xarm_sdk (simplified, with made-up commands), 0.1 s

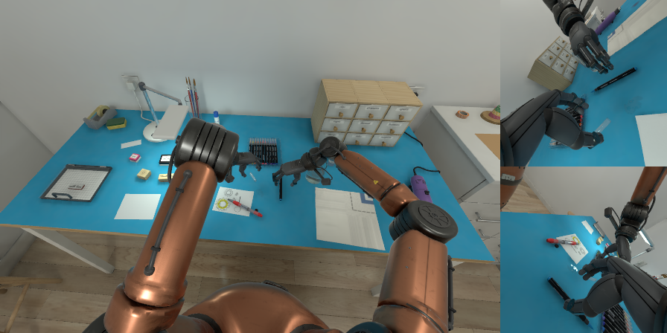R 539 -86 811, -2 15 -99, -3 99 15, 47, tips 13 10 104, 20 69 105, 6 70 105, -8 34 55. L 586 43 811, 10 -15 -98, -53 83 -18, 46, tips 13 -10 105, 20 -69 105, 5 -70 105, -8 -34 56. Camera 59 6 1459, 65 5 -76, 8 -100 0
right.set_servo_cartesian([539.0, -86.1, 811.4, 171.1, -0.6, -178.0])
right.set_gripper_position(497)
right.move_thumb(12.6, 9.8, 104.4)
right.move_index(20.1, 69.5, 105.2)
right.move_middle(5.8, 69.5, 105.4)
right.move_ring(-8.3, 34.1, 55.3)
left.set_servo_cartesian([586.2, 42.5, 811.0, -169.5, 0.1, -147.6])
left.set_gripper_position(490)
left.move_thumb(12.7, -10.3, 104.9)
left.move_index(20.1, -69.2, 105.4)
left.move_middle(5.1, -69.5, 105.3)
left.move_ring(-8.2, -34.0, 55.7)

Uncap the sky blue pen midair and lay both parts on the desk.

right.set_servo_cartesian([513.0, -106.8, 845.3, 161.6, 0.3, -185.9])
right.set_gripper_position(527)
right.move_thumb(12.7, 8.1, 104.3)
right.move_index(20.1, 70.7, 105.1)
right.move_middle(5.7, 70.7, 105.3)
right.move_ring(-8.2, 34.2, 54.7)
left.set_servo_cartesian([554.6, 58.0, 845.8, -157.8, 0.2, -146.5])
left.set_gripper_position(520)
left.move_thumb(13.0, -8.5, 104.8)
left.move_index(20.1, -70.4, 105.3)
left.move_middle(5.1, -70.7, 105.3)
left.move_ring(-8.2, -34.0, 55.8)
